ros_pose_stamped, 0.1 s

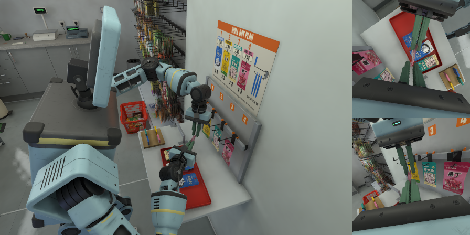R 464 -26 1044, 69 72 -7, 73 -69 0, 2. L 501 13 1065, -11 -13 -99, -73 69 -1, 10. Base. Camera 207 -622 1674, 24 77 -59, 96 -29 0
right_pose: {position: {x: 0.4640, y: -0.0256, z: 1.0440}, orientation: {x: -0.672, y: -0.290, z: -0.626, w: 0.268}}
right_gripper: {position: 0.0019}
left_pose: {position: {x: 0.5007, y: 0.0127, z: 1.0654}, orientation: {x: 0.393, y: -0.916, z: 0.039, w: 0.076}}
left_gripper: {position: 0.0097}
base: {forward: 0.0000, left: 0.0000, turn_left: 0.000}

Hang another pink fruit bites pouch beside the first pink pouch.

right_pose: {position: {x: 0.4640, y: -0.0256, z: 1.0442}, orientation: {x: -0.672, y: -0.290, z: -0.627, w: 0.268}}
right_gripper: {position: 0.0006}
left_pose: {position: {x: 0.5007, y: 0.0127, z: 1.0634}, orientation: {x: 0.393, y: -0.916, z: 0.039, w: 0.076}}
left_gripper: {position: 0.0099}
base: {forward: 0.0001, left: 0.0000, turn_left: 0.000}
